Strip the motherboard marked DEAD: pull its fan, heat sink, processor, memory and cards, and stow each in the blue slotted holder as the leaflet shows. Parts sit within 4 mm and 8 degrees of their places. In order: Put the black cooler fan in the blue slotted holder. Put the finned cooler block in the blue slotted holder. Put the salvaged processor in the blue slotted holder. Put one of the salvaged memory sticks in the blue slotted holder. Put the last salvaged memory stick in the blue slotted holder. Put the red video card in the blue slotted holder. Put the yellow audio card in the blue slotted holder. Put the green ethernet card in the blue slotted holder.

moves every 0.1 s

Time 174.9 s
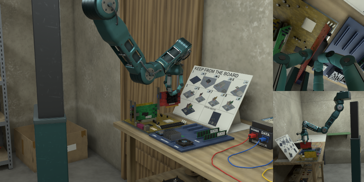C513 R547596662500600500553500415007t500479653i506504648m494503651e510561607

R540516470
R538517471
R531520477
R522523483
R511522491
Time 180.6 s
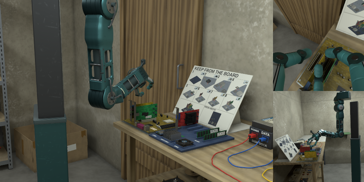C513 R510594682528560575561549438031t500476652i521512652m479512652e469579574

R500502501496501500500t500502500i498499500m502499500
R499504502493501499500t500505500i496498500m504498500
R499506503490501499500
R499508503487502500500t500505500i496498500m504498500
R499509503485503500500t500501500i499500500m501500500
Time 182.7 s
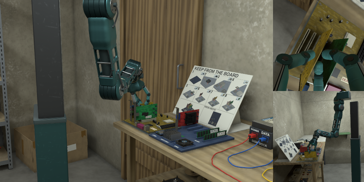C513 R509615685536591522553500415017t500483652i515508652m486508652e477576596

Rt500505500i496498500m504498500
hold
Rt500505500i496497500m504498500
Rt500505500i496497500m504498500
Rt500499500i496497500m504498500
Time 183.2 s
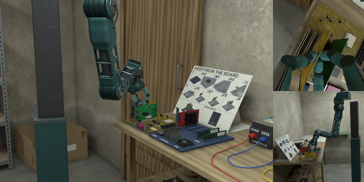C513 R509615685536591522553500415006t500489653i510506653m490506653e477576596

Ri495497500m504497500
Rt500499499i499500499m505497499
R500500500t500507497i493496496m507496496
Rt500518491i481489486m519489486
Rt500527484i470483474m529483474
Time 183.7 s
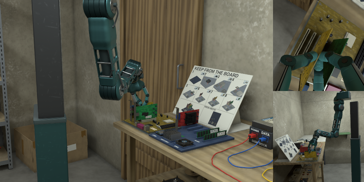C513 R509615685536591522553500415000t500490652i506504652m494503652e477576596

R500499500t500528482i468482471m531482471
hold
R500495499t500526482
R500492499
R500490500
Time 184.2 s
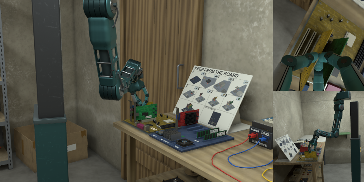C513 R509614684536591521553499415000t500491652i505503651m495503651e477576596

R501486501
R501479502
R501473501
R502475499
R508468504
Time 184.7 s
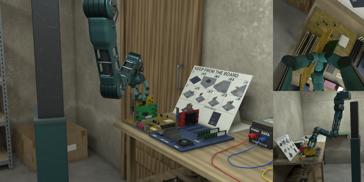C513 R510604685536590523553500415000t500491652i505503651m495503651e478575599

R515461505
R521460502
R532474491
R542490480
R547499475
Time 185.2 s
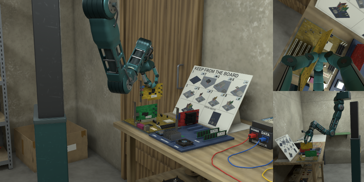C513 R524589683536591522553500415000t500491652i505503651m495503651e486571605

R547500474
R547501475
R547501475
R546501475
R545500473
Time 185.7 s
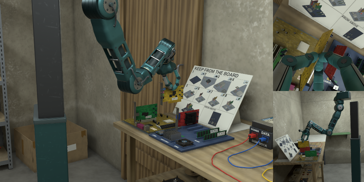C513 R549590669536591522553500415000t500491652i505503651m495503651e497570601

R543500469
R540500465
R534500460
R528502458
R517514463
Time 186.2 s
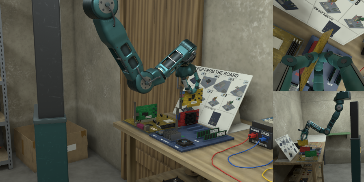C513 R568590652536591523553500415000t500491652i505503651m495503651e507568594

R505527470
R496536481
R492537490
R494532497
R497524499
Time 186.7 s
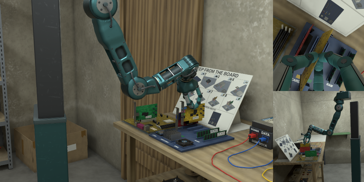C513 R569605641536591522553500415000t500491652i505503651m495503651e500573587

R499513500
hold
hold
hold
hold
hold
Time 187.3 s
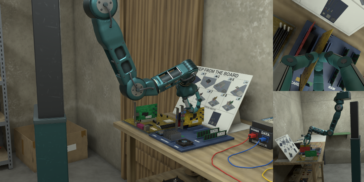C513 R569610641536591522553500415000t500491652i505503651m495503651e499573587

hold
R500499500
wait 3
R500502500
R500504500
R500505500
R500505500
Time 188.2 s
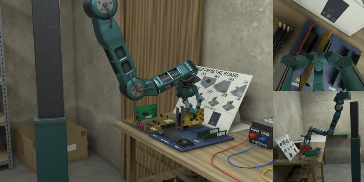C513 R569612641536591522553500415000t500491652i505503651m495503651e498573587

R500506500500499500500
R500507500
R500506499
R500506499
hold
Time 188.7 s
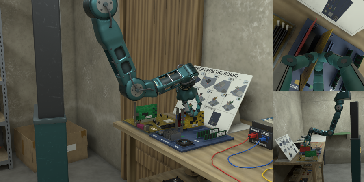C513 R569615641536591522553500415000t500491652i505503651m495503651e498573586

R500501500
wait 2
Rt500514492i483490488m517490488
Rt500500501i499500500m501500500
Rt500499500i501500500m499500500
Rt500499500i501501500m499501500
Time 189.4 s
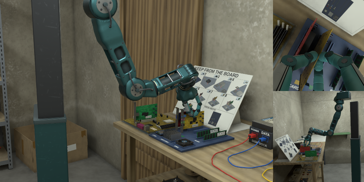C513 R569615641536591523553500415001t500489653i507504652m493504652e498573586

Rt500499499i501501499m499501499
Rt500498499i502501499m498501499
Rt500495499i505503500m494504500
Rt500494500i505503501m492504501
Rt500496500i505503501m494503501
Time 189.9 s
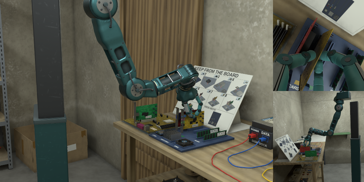C513 R569615641536591522553500415012t500484652i511506652m488507652e498573586

Rt500500501m498501501
R500496500
R500488500
R498479502
R495471504501500500500
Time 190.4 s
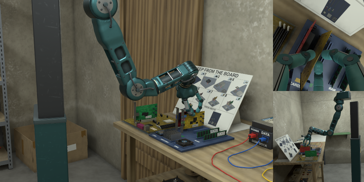C513 R568610641536591522553500415016t500484653i514508652m486508653e499573587

R485473509505499500500
R469481518510498500500
R458488525513498500500
R454491528514498499500
R454492528515497499500
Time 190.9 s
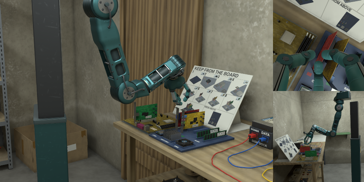C513 R552600651535585539556514418016t500484653i514508652m486508653e488577584

R454492528515497499500
R455492527515497499500
R455492527515497499500
R456492527515497499500
R459493525514498499500
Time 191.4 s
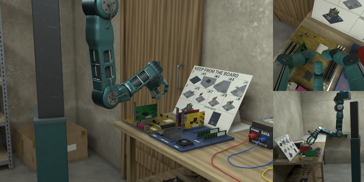C513 R527596667534571562560534428016t500484653i514508652m486508653e472579576

R466494520511498500500
R475496515508498500500
R485498510506499500500
R493500504503499500500
hold
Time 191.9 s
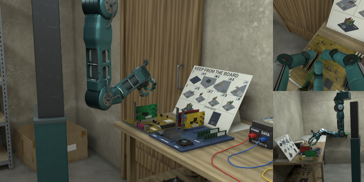C513 R515594674533562571561543434016t500484653i514508652m486508653e467579571

hold
hold
R500502501497501500500t500499500i501500500m499501500
R500505503493501500500
R499507504488502501500
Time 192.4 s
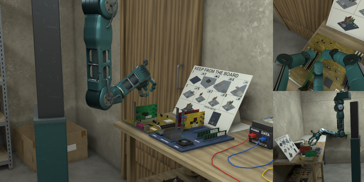C513 R515595674534565568561540432017t500483653i514508652m486508653e468579572

R499510503485503501500
R499511504483503501500
R499512504481503501500
R499512504481504501500
R498513504481504501500
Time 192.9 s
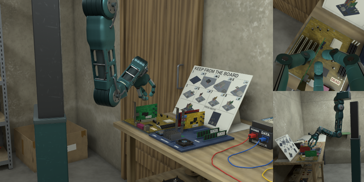C513 R515600675536582546557520420018t500483653i515508652m485509653e474579582

R498515504483503502500
R499517503485502501500
R499520501491501501500
R499521500
R500518499
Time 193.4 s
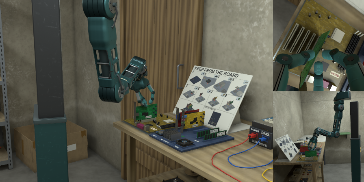C513 R514610676536591522553500415018t500483653i515508652m485509653e477577590

R500512499500500500500
R500506500
hold
hold
hold
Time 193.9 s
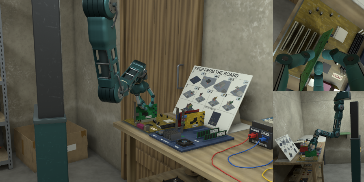C513 R514615676536591522553500415018t500483653i515508652m485509653e477578590

Rt500503500i498499500m503498500
Rt500505500i496498500m505497500
R501499500t500505500
Rt500505500i496498500m505497500
Rt500505500i496498500m505497500
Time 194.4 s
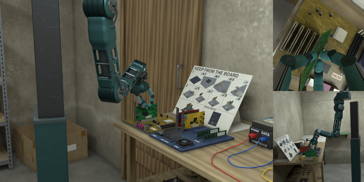C513 R514614676536591523553500415007t500488653i511506652m490506653e477577590

Rt500501500i496498500m505497500
Ri496497500m503498499
Ri495497500m501500499
Rt500503499i498499499m503498498
Rt500514493i487492491m516491490
Rt500523486i475486479m528484479
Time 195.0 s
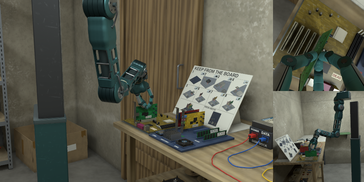C513 R515614676536591523553500415002t500489653i507504653m492504653e477577590

Rt500529480i468482470m534480469
hold
R500496499t500527482
R500492499
R500489499
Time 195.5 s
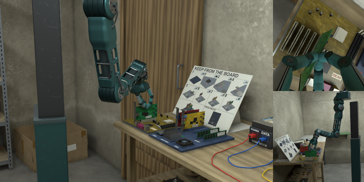C513 R514614676535591522553500415000t500491652i506503651m495503652e477578590

R500485499
R499479499
R501481498
R512479497
R525478494
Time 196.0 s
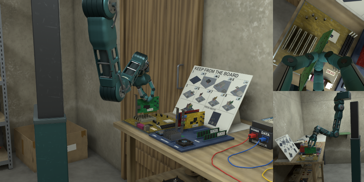C513 R518604675536591523553500415000t500491652i506503651m495503652e478577592

R538480490
R546484486
R550485485
R551485485
R551485485
